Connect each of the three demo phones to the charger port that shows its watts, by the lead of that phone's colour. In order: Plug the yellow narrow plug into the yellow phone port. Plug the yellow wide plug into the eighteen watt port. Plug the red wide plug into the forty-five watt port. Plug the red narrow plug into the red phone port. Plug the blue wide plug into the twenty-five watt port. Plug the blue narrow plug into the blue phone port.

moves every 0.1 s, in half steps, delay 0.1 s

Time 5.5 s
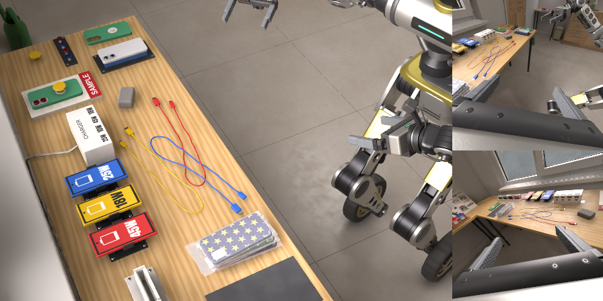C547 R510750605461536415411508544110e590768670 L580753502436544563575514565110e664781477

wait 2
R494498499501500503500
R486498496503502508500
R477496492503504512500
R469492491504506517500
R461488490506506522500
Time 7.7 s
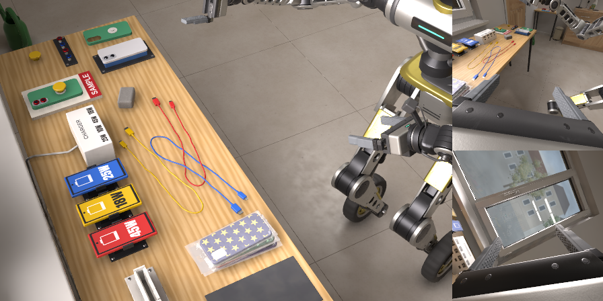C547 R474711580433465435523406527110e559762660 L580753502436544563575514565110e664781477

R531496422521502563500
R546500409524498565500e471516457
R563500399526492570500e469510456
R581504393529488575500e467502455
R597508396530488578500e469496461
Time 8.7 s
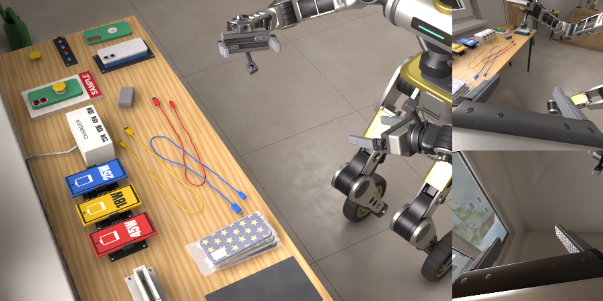C547 R517718529519464408598510516110e542764638 L580753502436544563575514565110e664781477

R572590459537478586500e473470477
R553598473538478584500e475468478
R530604487540480580500e476466479
R507604499540480578500e479468482
R489600510540482574500
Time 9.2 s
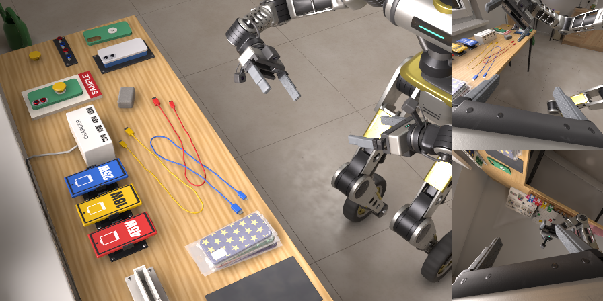C547 R532744521544525414558565549110e535756631 L580753502436544563575514565110e664781477

R469590522543484568500
R454580530544486565500
R442566538543490562500
R435552544541492557500
R432538547540494550500
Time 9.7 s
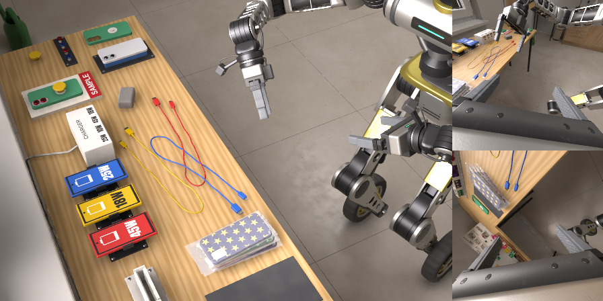C547 R521766529520578441507559580110e530747627 L580753502436544563575514565110e664781477

R431524549539496547500
R431512549536498544500
R436502549534500538500
R441496546531502533500
R447492543529504530500
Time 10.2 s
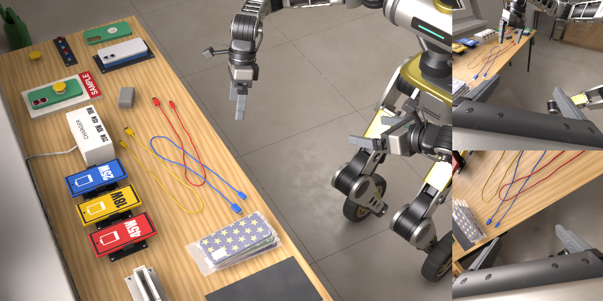C547 R500770543482595475486523596110e528739624 L580753502436544563575514565110e664781477

R456488538524504525500
R464486533519502521500e496480498
R470486529516502518500e497482501
R477488523513504514500e498488499
R485492515509502508500
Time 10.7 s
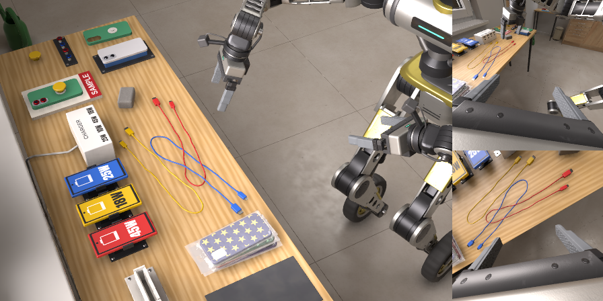C547 R491767552463593493487502599110e527735624 L580753502436544563575514565110e664781477

R491494507505500504500
hold
R500500500
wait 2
B502500499
B509500495
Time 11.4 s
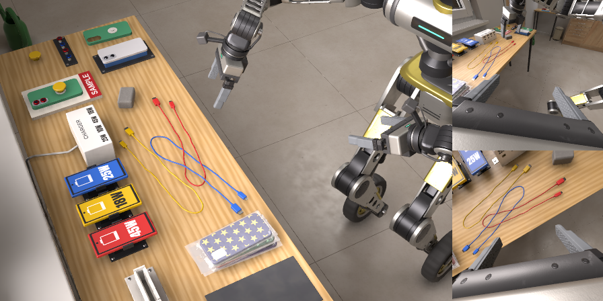C547 R489766553461592495487500599110e527734624 L580753502436544563575514565110e664781477

B519500489
B530500484
B540499479
B548499474
R497502501 B555498470
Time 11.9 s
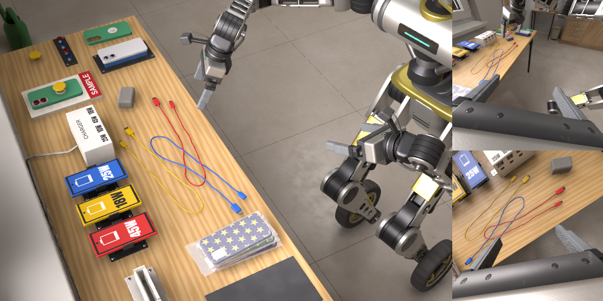C547 R477766553461592497493500600110e520734621 L564753496440544567578514561110e650781469

R499500502500502500500 B560498467
L497500501 B563498465
B565498464
B565498464
B563498465
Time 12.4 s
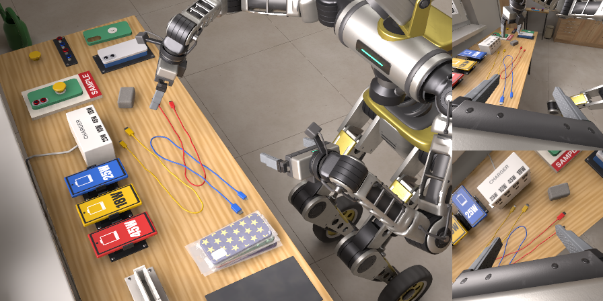C547 R448766554461592502507500600110e500734617 L526753487450544574586514550110e609781448

B559498467
B554498470
R500500500 B547499474
B539499479
B530499483
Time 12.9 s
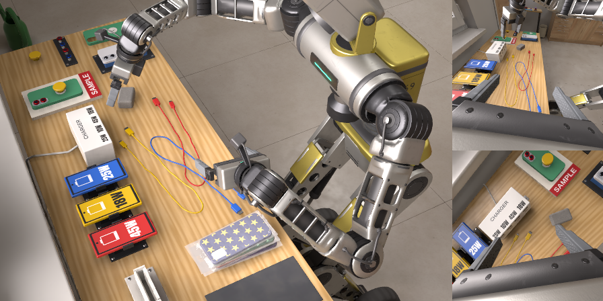C547 R422766559462592507518500598110e481734615 L493753483459544580591514539110e568781434

R502500498 L502500498 B520500489
B509500495
hold
L502498502
hold
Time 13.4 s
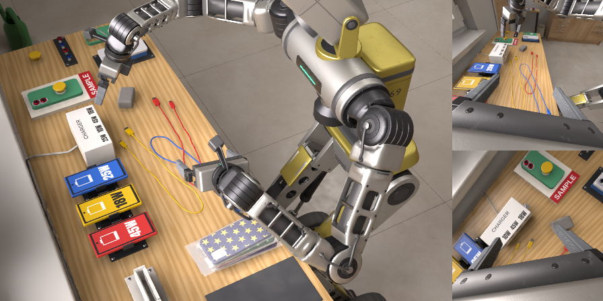C547 R417766560462592508521500598110e475734614 L485753482461544581592514537110e556781431

R498500500
hold
hold
R507510486500510500460 L509504481496496496460
R514522471500520498460 L521506459493490491460
R521532459500526498460 L530510438489484485460
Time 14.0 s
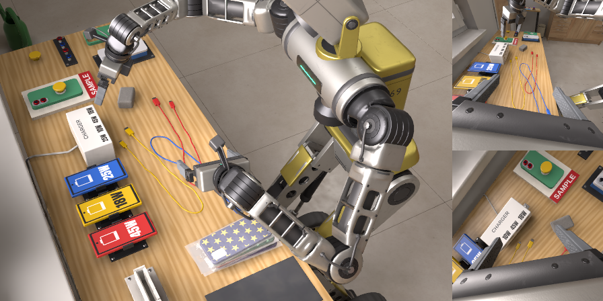C547 R417767559462592509524500597096e475735613 L486754481460545580592514538099e557780430

R523536456498532498460 L539514423485480481462
R525540454498534498467 L544514415483478481500
R525542454500534498500 L546514413481478481500e553474462
R523544454498534498500 L546514411481478479500e555468464
R521548457498534498500e489508455 L546514411483478479500e571450453
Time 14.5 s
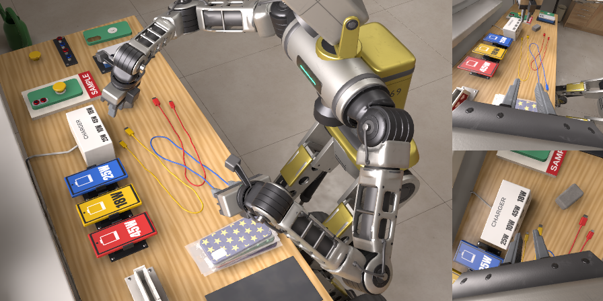C547 R423777547468593519551500586023e470740601 L496757460455562564584506553031e571774419

R516556467498532498500e493508461 L546514411483476479500e577442455
R510558477498532498500 L548514409481476479500e579434461
R503556492498528498500 L546512411481478479500e572440471
R498548504500520500500 L546512415483480481500e562442480
R495536508500510500500 L539510429485482483500e553450488
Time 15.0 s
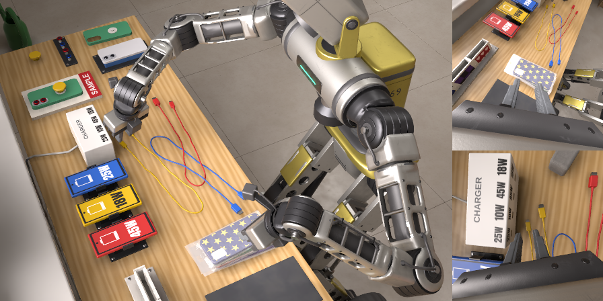C547 R427792539477594526575500566023e469745591 L510761435458580542571500571031e591759409

R495524508 L530508444489486487500e534466494
R498512504 L521506461493490491500
L514504475494494494500
L507502486
hold
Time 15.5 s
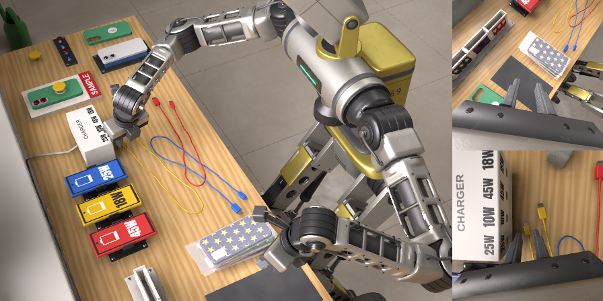C547 R426798540478594527578500563023e469748591 L517762420463588530562500579031e600751407

hold
hold
R496510504
R493518508500498500500
R495520508
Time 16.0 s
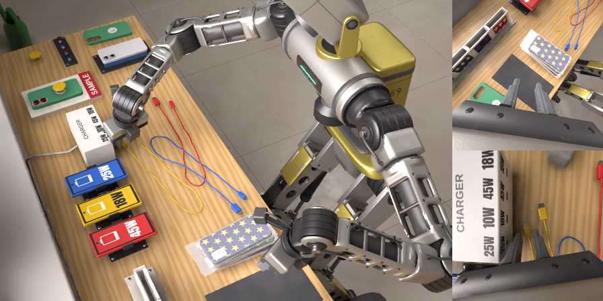C547 R426800541478594527578500563023e469748591 L518763420463588529562500579031e600751407

R498514504
R498508502
hold
hold
R500500500500500500477
hold
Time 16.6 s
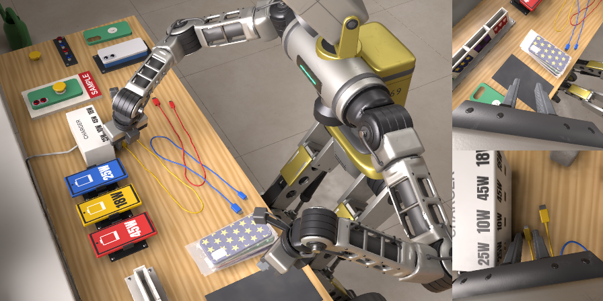C547 R425802542478594527577500564023e470749591 L518763420463588529562500579031e600751407

hold
hold
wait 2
R500482500500496500500
R500464498500490500500
R503450492498480500500
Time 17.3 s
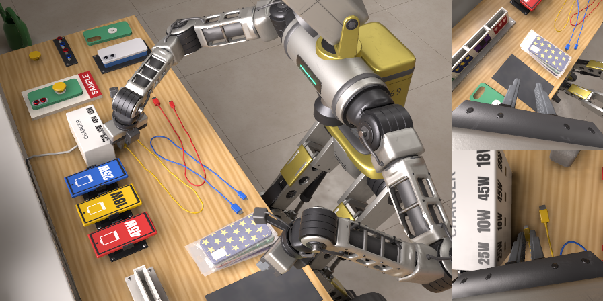C547 R425801542478594526576500564011e470748592 L518763420463588529562500579031e600751407

R509444485500468498500
R522448467500458500500
R536458448500454500500
R544474439500452500500
R549488433500450500500
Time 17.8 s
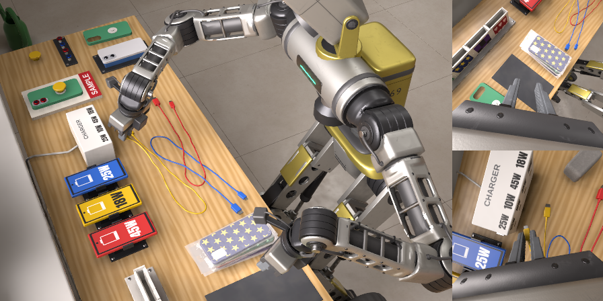C547 R430787534471594518552500585011e468743593 L518763420463588529562500579031e600751407

R551496431500450500500
R551498429500450500500
R551500429498450500500
R551500429498450498500
R549502429500450498500
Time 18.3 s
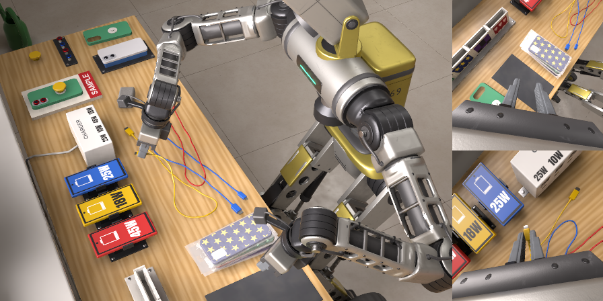C547 R444785515465594502506500600011e467743586 L518763420463588529562500579031e600751407

R547508429500452500500
R534518438498456500500
R517528451498462500500
R498530468500472500500
R483524481500484500500
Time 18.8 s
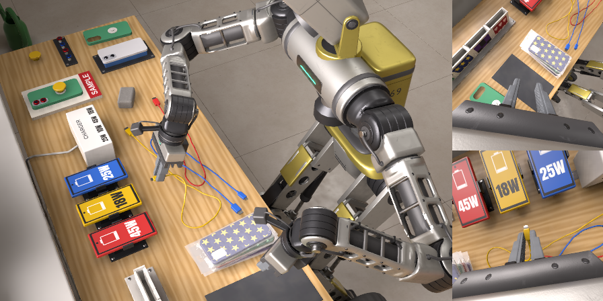C547 R454789498468594487463500593011e467745577 L518763420463588529562500579031e600751407

R479512488
R482504493498498500500
hold
R498500500
hold
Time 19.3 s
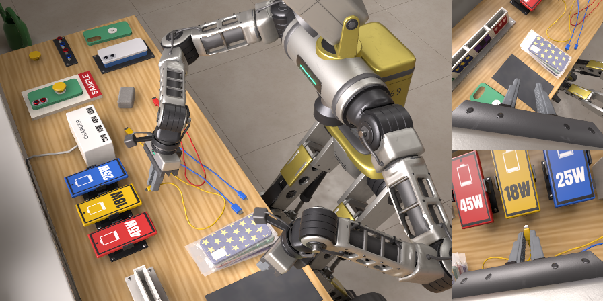C547 R450792495470594484456501590011e467746575 L518763420463588529562500579031e600751407

hold
R488500495502500500500
R479502488
R481502489
R486500493
R488498495500500502500
